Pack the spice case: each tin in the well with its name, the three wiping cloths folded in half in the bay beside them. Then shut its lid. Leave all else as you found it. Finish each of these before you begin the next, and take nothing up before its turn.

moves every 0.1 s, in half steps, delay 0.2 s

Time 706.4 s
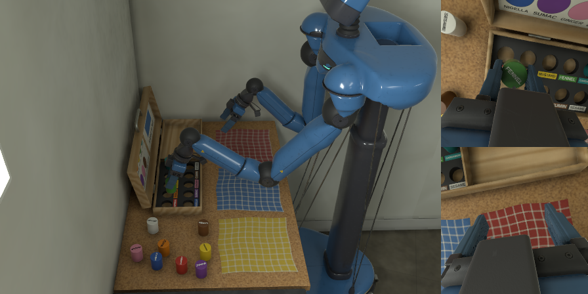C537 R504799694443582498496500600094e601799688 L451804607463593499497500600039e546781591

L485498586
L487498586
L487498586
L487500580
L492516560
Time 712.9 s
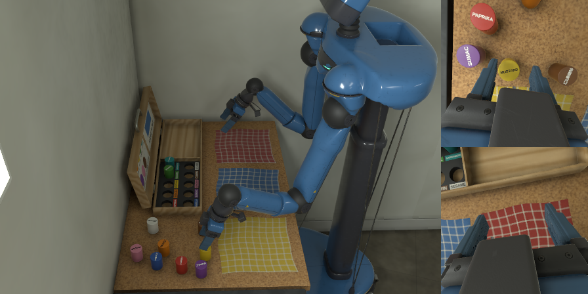C537 R504799694443582498496500600094e601799688 L487814533462593500497499600054e573794567

L500530500
L500522500
hold
L500502500
hold
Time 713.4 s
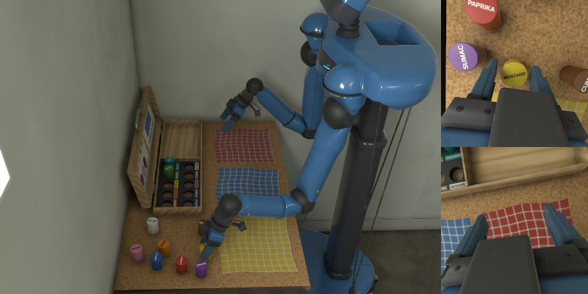C537 R504799694443582498496500600094e601798688 L487822532462593499497500600054e576795568

L500500500500500500496
hold
L502500500500500500496
L502500500500500500496
hold
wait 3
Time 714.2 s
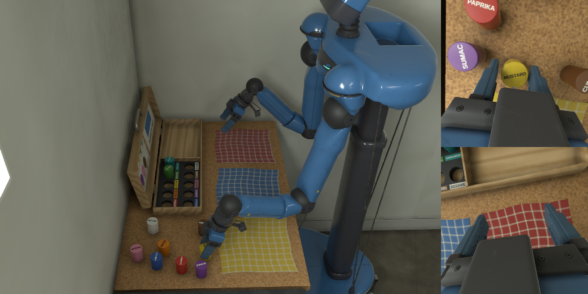C537 R504799694443582498496500600094e601798688 L488822532462593499497500600050e576795568

L500498500500500500496
hold
L500500500500500500496
hold
L500500500500500500496
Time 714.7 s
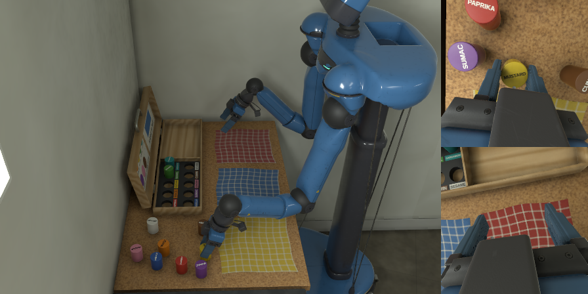C537 R504799694443582498496500600094e601798688 L488822532462593499497500600040e576795568

hold
L500500500500500500496
L500500500500500500505
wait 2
L500492500
L500480500
L500468500
L500460500
L500448500
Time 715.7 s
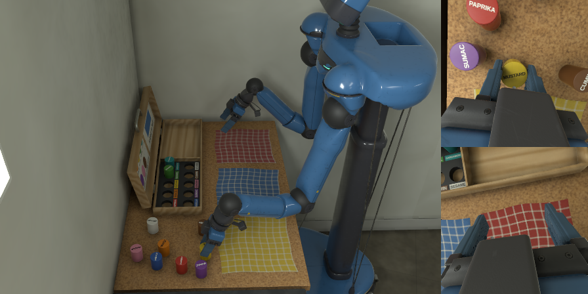C537 R504799694443582498496500600094e601799688 L488819532462593499497500600039e575795568

L498440504
L489448524
L479458545
L470476565
L466492579
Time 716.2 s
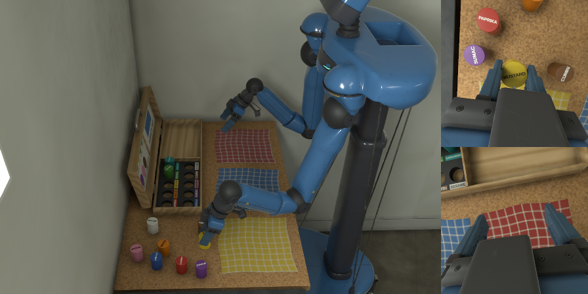C537 R504799694443582498496500600094e601799688 L485805537462593499497500600039e569792567

L463500583
L463500585
L463498583
L465498583
L463500583
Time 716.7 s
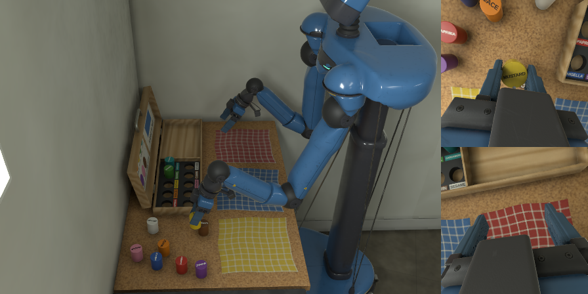C537 R504799694443582498496500600094e601798688 L476804558463593499497500600039e564791574

L463500585
L463498583
L463498583
L465498583
L465498583
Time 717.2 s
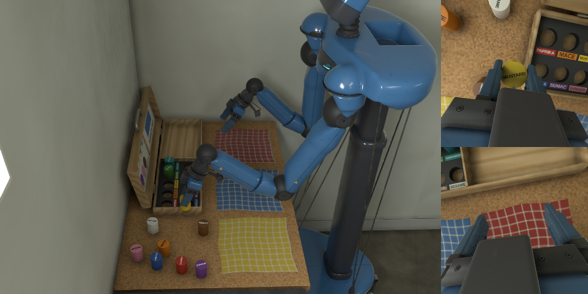C537 R504799694443582498496500600094e601798688 L465804583463593499497500600039e556788582

L463498583
L463498583
L465498583
L463498583
L465498581
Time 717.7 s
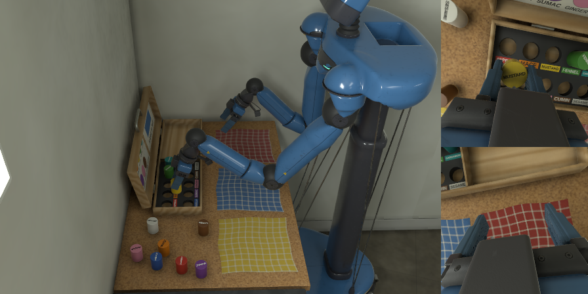C537 R504799694443582498496500600094e601798688 L456804604463593499497500600039e548782592

L470502573
L476516553
L485532534
L494540516
L500538504
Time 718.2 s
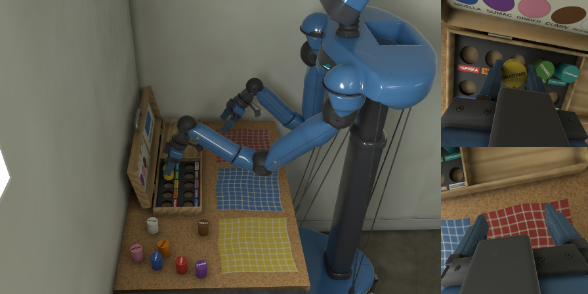C537 R504799694443582498496500600094e601799688 L447808623463593499497500600039e542776600

L502532498
L500522498
L500512500
hold
hold
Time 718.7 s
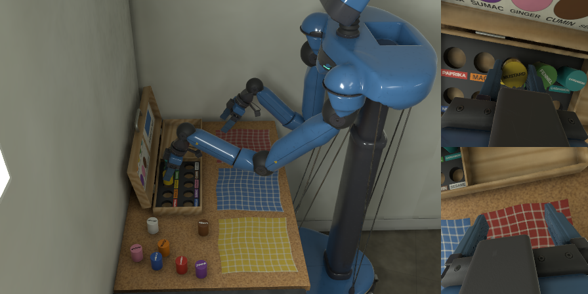C537 R504799694443582498496500600094e601798688 L447815624462593499497500600039e543777600

hold
L502502498
L502506498
L502508498
L500510500
L500512500
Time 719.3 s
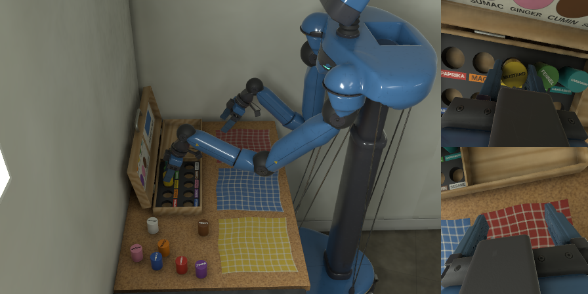C537 R504799694443582498496500600094e601798688 L447816624462593499497500600039e544778599

L500512500
L500510500
L500506500
hold
hold
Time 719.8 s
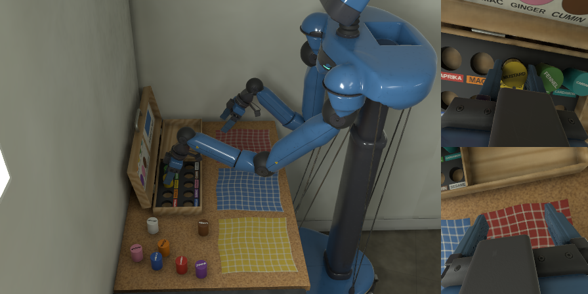C537 R504799694443582498496500600094e601798688 L447820624463593499497500600039e544778599

hold
L502500500500500500510
L500500500500500500508
hold
hold
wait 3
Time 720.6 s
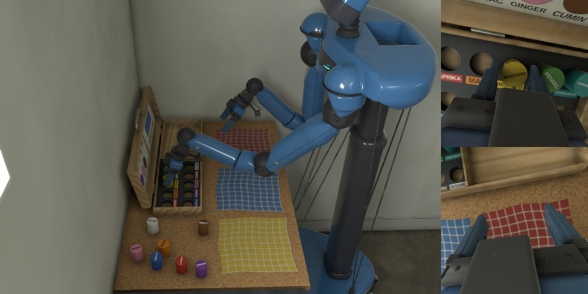C537 R504799694443582498496500600094e601798688 L447820624463593499497500600047e544778599

hold
L502488500
L502476500
L500464498
L500458492
L501466468
L504482440500500500505
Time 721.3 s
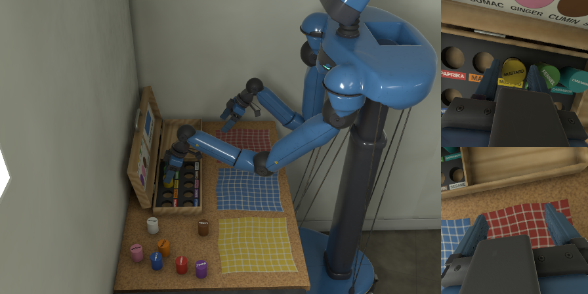C537 R504799694443582498496500600094e601798688 L447813623462593499497500600047e543777599

L505494420
L503498410500500500507
L503500406
L505500406
L505500408
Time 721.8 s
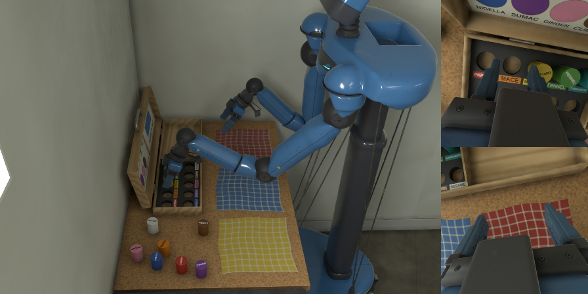C537 R504799694443582498496500600094e601799688 L448810602462593499497500600054e545781590

L503498408
L503498406
L505500406
L505500406
L503500408
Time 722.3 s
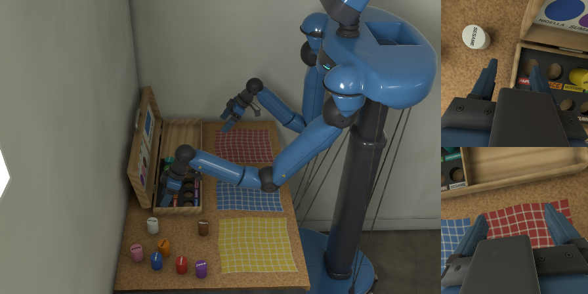C537 R504799694443582498496500600094e601798688 L449810578462593499497500600054e547782579

L503500408
L505500408
L505498406
L503500410
L502514422
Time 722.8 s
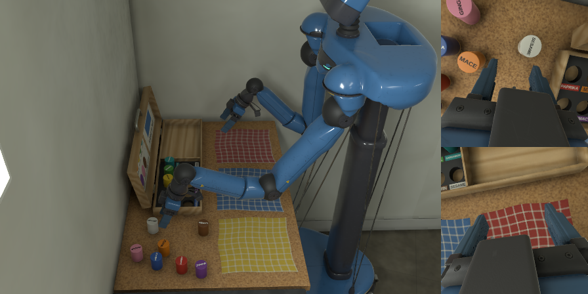C537 R504799694443582498496500600094e601799688 L450810552462593499497500600054e546781568

L504528440
L503538468
L500542492
L500538500
L500526500
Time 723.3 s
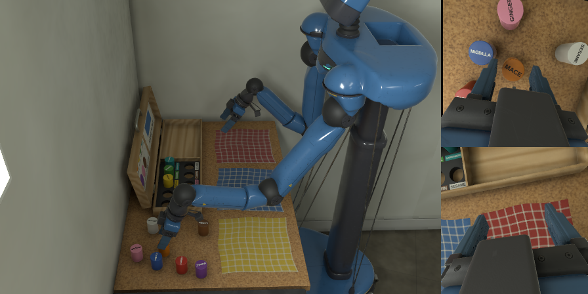C537 R504799694443582498496500600094e601799688 L451817537462593500498499600054e547780563

L502514500
L502504500
hold
L500498500500500500496
hold
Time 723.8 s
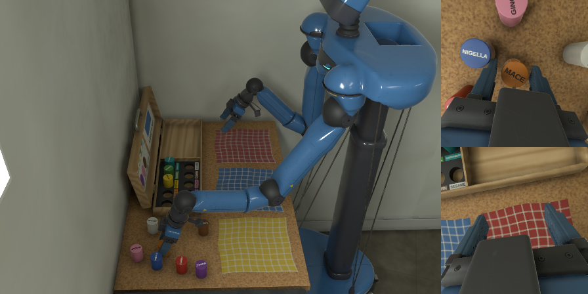C537 R504799694443582498496500600094e601798688 L451822536462593499497500600054e547781563

L500500500500500500496
L500500500500498500496
L500498500500500500496
L500498500500500500496
L500500500500500500496
L502500500500500500496
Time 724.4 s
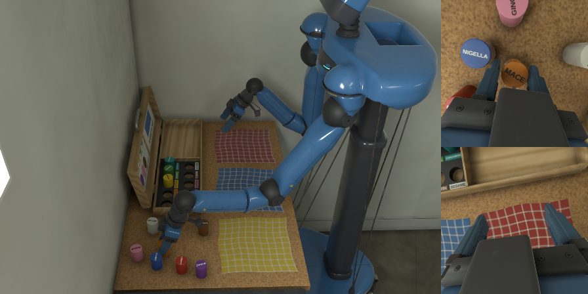C537 R504799694443582498496500600094e601798688 L451822536462593499497500600044e547781563

L502500500500500500496
L500500500500500500496
hold
L500500500500500500496
hold
L500500500500500500505
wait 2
L500490500
L500478500
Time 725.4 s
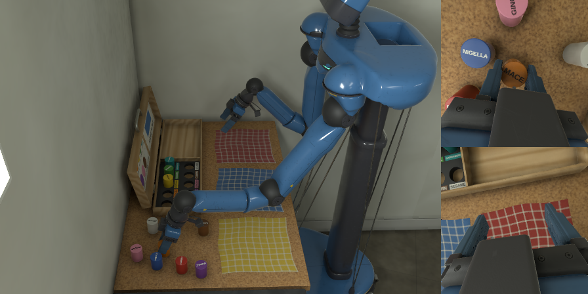C537 R504799694443582498496500600094e601798688 L451822536462593499497500600039e547781563

L500464500
L500454500
L500442502
L500434508
L499448534
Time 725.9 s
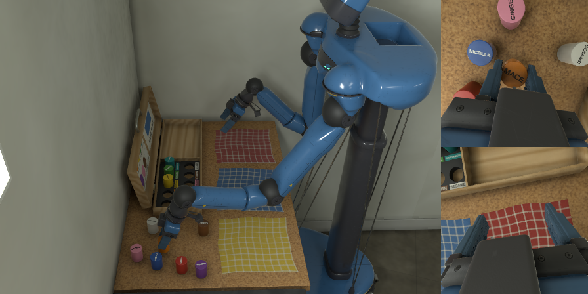C537 R504799694443582498496500600094e601799688 L451813537462593499497500600039e546779562

L498468564
L495486582
L495496588
L497500588
L497498588
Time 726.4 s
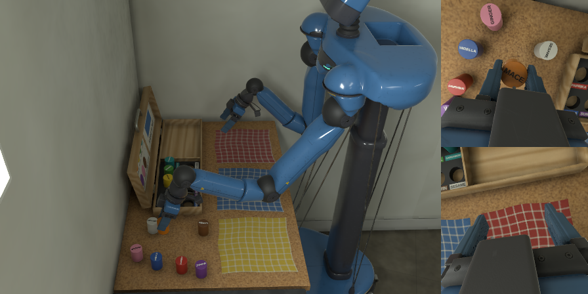C537 R504799694443582498496500600094e601799688 L450804551462593499497500600039e544780569

L497500588
L497500588
L497500588
L497498588
L495498588
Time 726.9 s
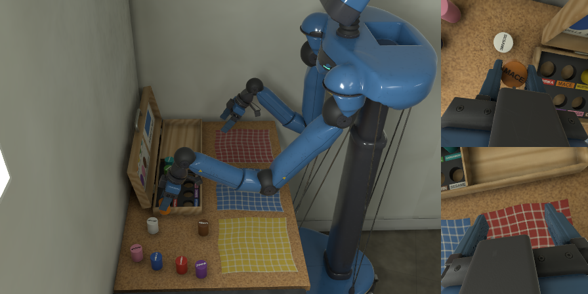C537 R504799694443582498496500600094e601798688 L449804578462593499497500600039e545781580

L495498588
L497498588
L497502584
L498514570
L498530550
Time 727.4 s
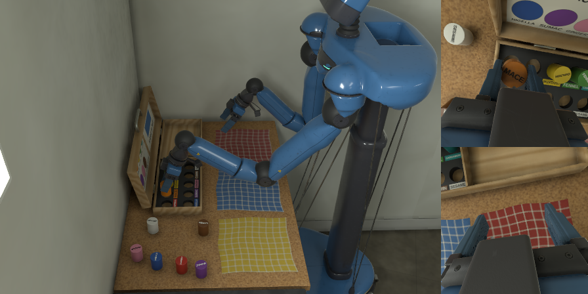C537 R504799694443582498496500600094e601798688 L448804600463593499497500600039e543779590

L499540526
L502542508
L502536500
L500524500
L500512500
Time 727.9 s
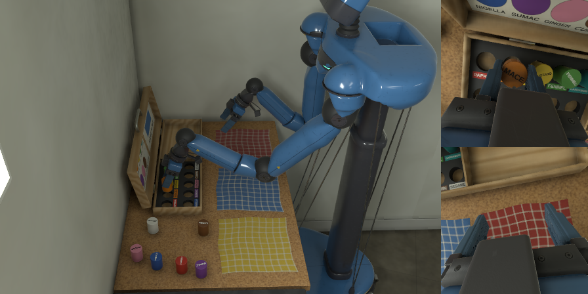C537 R504799694443582498496500600094e601799688 L448814609463593499497500600039e545780593

hold
hold
hold
L500500498
L500504498
L500508500
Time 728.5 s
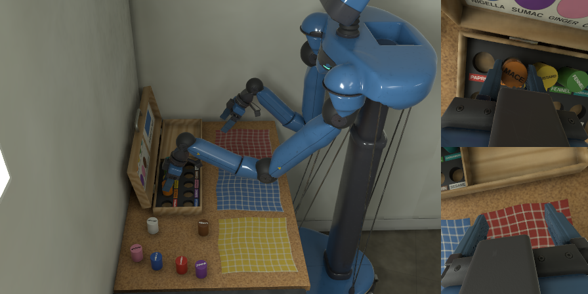C537 R504799694443582498496500600094e601798688 L448816609462593499497500600039e545780593

L500512500
L500512500
L500512500
L500510500
L502506500
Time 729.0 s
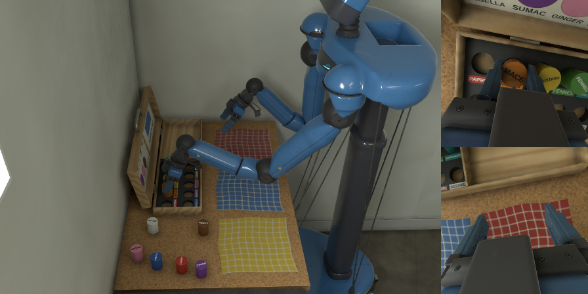C537 R504799694443582498496500600094e601798688 L447818609462593499497500600039e546781593

hold
hold
hold
L500500500500500500510
L500500500500500500508
hold
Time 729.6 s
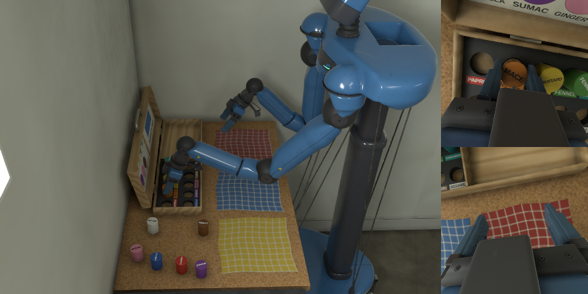C537 R504799694443582498496500600094e601798688 L448820609462593499497500600039e546781593

L500498500
hold
hold
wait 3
L500490500
L500478500
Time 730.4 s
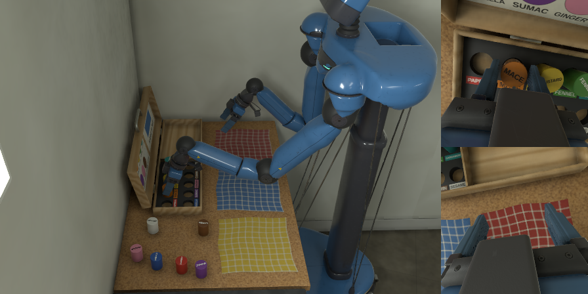C537 R504799694443582498496500600094e601798688 L447820609462593499497500600047e546781593

L500466500
L502460494
L507466472
L512478448500500500503
L516490428
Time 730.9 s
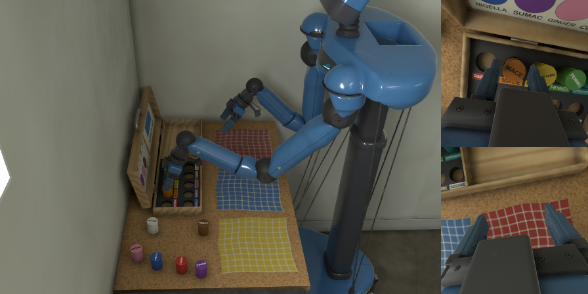C537 R504799694443582498496500600094e601798688 L448811607462593499497500600047e545780592

L519498415500500500507
L519500411
L521500411
L519500413
L519500411
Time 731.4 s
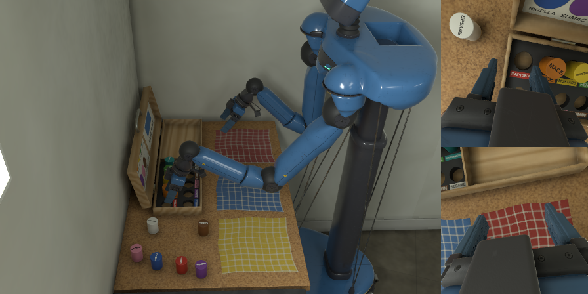C537 R504799694443582498496500600094e601798688 L453810584462593499497499600054e550785582

L521498411
L521500411
L521500411
L519500411
L519500411
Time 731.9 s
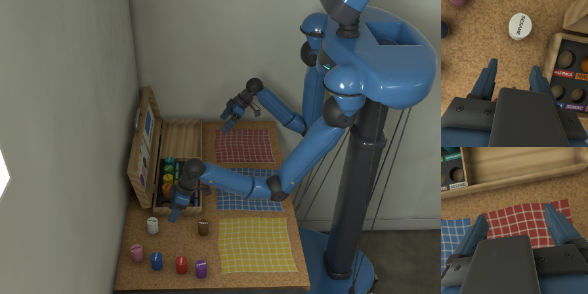C537 R504799694443582498496500600094e601798688 L459810557462593499497499600054e554786573

L519498411
L521498411
L521500411
L519500411
L519502415
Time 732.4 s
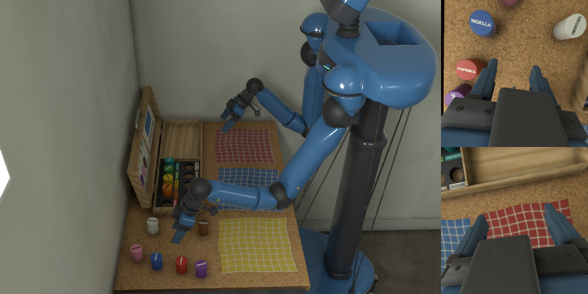C537 R504799694443582498496500600094e601798688 L464810534462593499497499600054e555786563

L516514430
L512530450
L507540474
L502542494
L500536500
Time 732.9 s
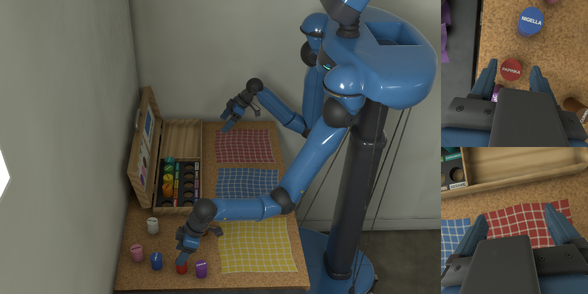C537 R504799694443582498496500600094e601798688 L468816518462593500497499600054e556784556

L500524500
L500512500
hold
hold
L502498502500500500496
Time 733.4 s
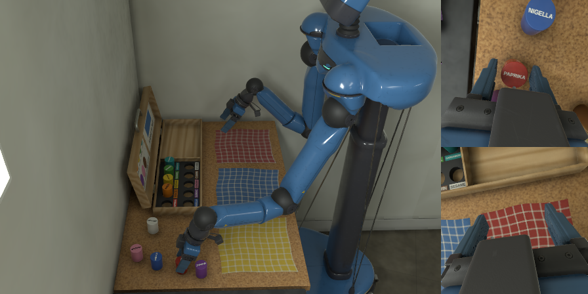C537 R504799694443582498496500600094e601798688 L468822518462593499497500600054e557785557

hold
L500500500500500500496
hold
hold
L500498500500500500496
hold
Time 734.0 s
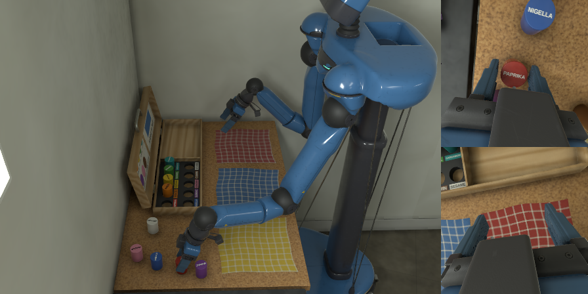C537 R504799694443582498496500600094e601798688 L468822518462593499497500600050e558785557

L500500500500500500496
hold
hold
L500498500500500500496
hold
L500500500500500500496
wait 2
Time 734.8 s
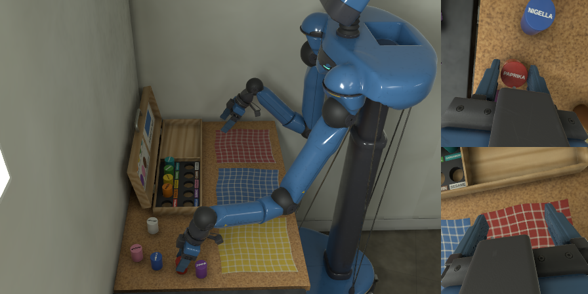C537 R504799694443582498496500600094e601798688 L468822518462593499497500600046e557785557

L502498500500500500496
hold
L500500500500500500496
hold
L500498500500500500496
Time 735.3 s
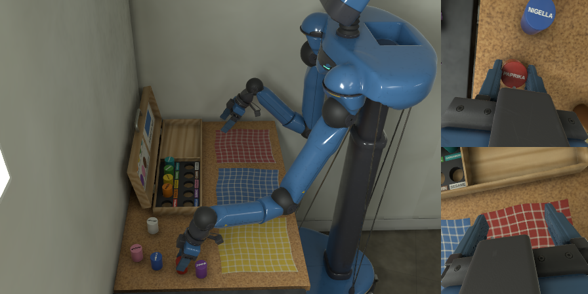C537 R504799694443582498496500600094e601799688 L468822518462593499497500600039e557785557

L500498500500500500505
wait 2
L500488500
L500476500
L500464500
L500452502
L500438502
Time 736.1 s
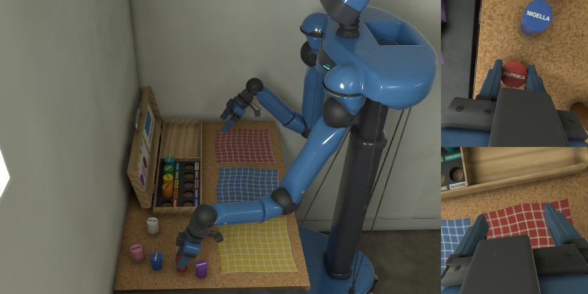C537 R504799694443582498496500600094e601799688 L468817518462593499497500600039e557785557

L498432510
L491450540
L482474571
L479492589
L477496593
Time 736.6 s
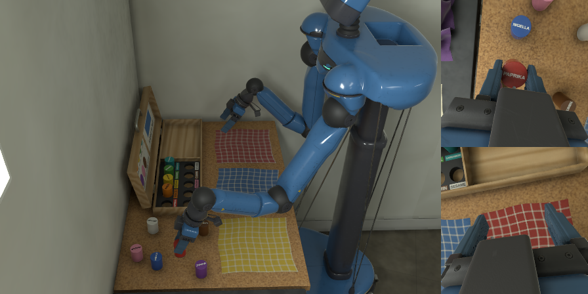C537 R504799694443582498496500600094e601799688 L466804526462593499497500600039e553783559

L477498591
L477500591500500500500
L477500589
L477500591
L477500591
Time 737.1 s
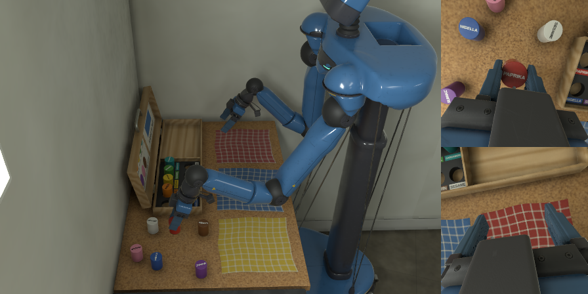C537 R504799694443582498496500600094e601798688 L458804554463593498497500600039e551784569

L477498591
L477498589
L479498591
L479498591
L477502587
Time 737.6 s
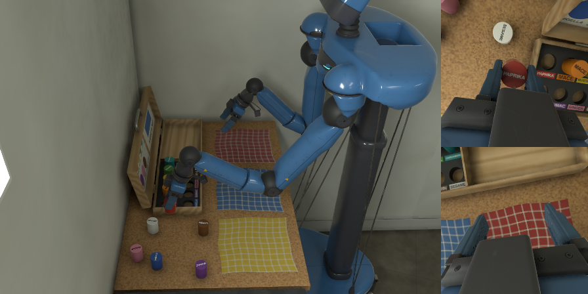C537 R504799694443582498496500600094e601799688 L452804580463593499497500600039e547783580

L482512573
L486524558
L493538532
L498544508
L502538500
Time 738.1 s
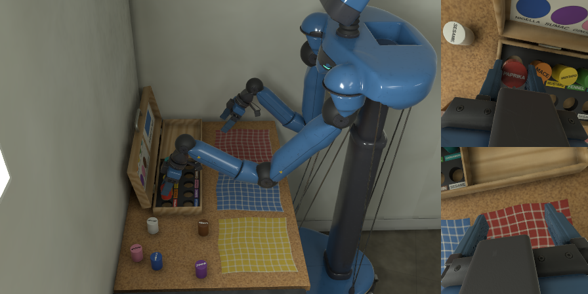C537 R504799694443582498496500600094e601798688 L448809595463593498497500600039e545781587

L502526498
L500514500
hold
hold
hold
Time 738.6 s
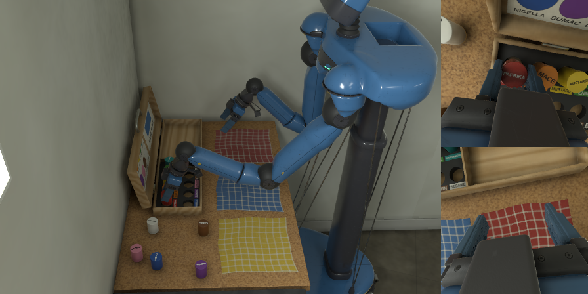C537 R504799694443582498496500600094e601798688 L448816595463593499497500600039e547782587

L500500500
L500504500
L500508500
L500512500
L502512500
L502512500
